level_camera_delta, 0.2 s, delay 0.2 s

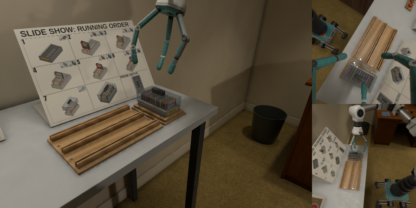R -1 174 589, -26 93 -26, -71 0 70, 101, tips 0 -56 199, 50 29 199, -50 29 199. Base. Camera 350, 0 45 89, 100 0 0

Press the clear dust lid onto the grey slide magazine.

R500501499500500500499t500500500i500500500m500500500 B500500500
